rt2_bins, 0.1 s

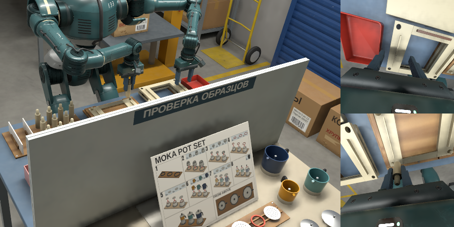R 290 81 84, 0 -1 -100, 1 -100 1, 21. L 337 361 81, 0 0 -100, 1 -100 0, 66. Base. Camera 1571 -776 1067, -61 54 -58, 58 80 14

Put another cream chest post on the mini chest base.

0 127 130 128 128 128 128 225 128 128 128 128 128 128 102 128 128 128
